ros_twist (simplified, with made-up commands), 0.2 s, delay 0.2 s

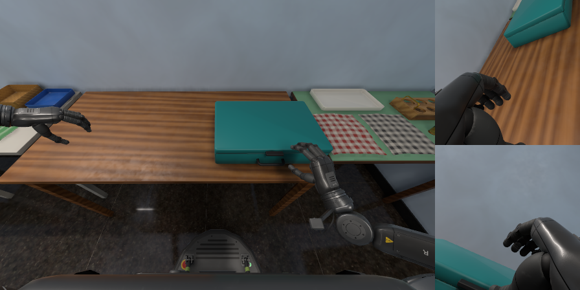R 372 -259 172, 81 34 -48, 51 0 86, 59, tips 15 10 125, 22 84 126, 4 84 126, -13 84 122, -28 87 109. L 449 506 203, 13 -17 -98, -58 79 -21, 66, tips 15 -6 124, 21 -88 125, 4 -87 125, -13 -88 122, -27 -87 110. Base. Head 0 48. Camera 100 1 586, 62 0 -78, 0 -100 0

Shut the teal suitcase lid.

right_twist: {linear: {x: 0.000, y: -0.012, z: 0.045}, angular: {x: 0.00, y: 0.05, z: 0.01}}
right_gripper: {position: 0.073}
right_thumb: {thumb_x: 0.000, thumb_y: -0.020, thumb_z: -0.005}
right_index: {index_x: 0.000, index_y: 0.021, index_z: -0.005}
right_middle: {middle_x: 0.000, middle_y: 0.020, middle_z: -0.005}
right_ring: {ring_x: 0.000, ring_y: 0.021, ring_z: 0.000}
right_little: {little_x: -0.002, little_y: 0.019, little_z: -0.008}
left_twist: {linear: {x: 0.002, y: 0.001, z: -0.002}, angular: {x: 0.00, y: 0.00, z: 0.00}}
left_gripper: {position: 0.072}
left_thumb: {thumb_x: 0.000, thumb_y: 0.009, thumb_z: 0.000}
left_index: {index_x: 0.000, index_y: -0.010, index_z: 0.000}
left_middle: {middle_x: 0.000, middle_y: 0.000, middle_z: 0.000}
left_ring: {ring_x: 0.000, ring_y: 0.000, ring_z: 0.000}
left_little: {little_x: -0.002, little_y: -0.007, little_z: -0.004}
cmd_vel: {linear: {x: 0.000, y: 0.000}, angular: {z: 0.00}}
head: {pan: 0.00, tilt: 0.00}
